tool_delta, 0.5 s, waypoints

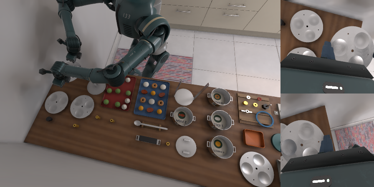R -504 707 550, -48 87 13, 24 -2 97, 0. L -542 704 374, -49 87 9, 21 2 98, 0. Base. Camera 833, -5 93 37, 100 6 0

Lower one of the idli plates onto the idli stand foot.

R507508382497499511500 L523520394491500512500 B500500500
